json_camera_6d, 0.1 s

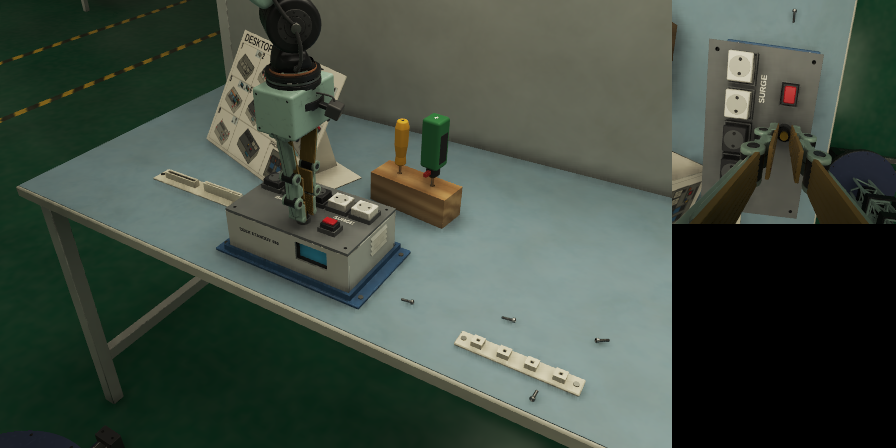R -62 -34 1155, 3 83 56, -56 48 -68, 18. Base. Camera 759, -2 -83 -56
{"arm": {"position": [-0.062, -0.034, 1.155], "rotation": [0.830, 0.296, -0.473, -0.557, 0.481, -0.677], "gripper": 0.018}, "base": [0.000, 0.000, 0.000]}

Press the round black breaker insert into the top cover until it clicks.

{"arm": {"position": [-0.062, -0.034, 1.155], "rotation": [0.830, 0.296, -0.473, -0.557, 0.481, -0.676], "gripper": 0.028}, "base": [0.000, 0.000, 0.000]}
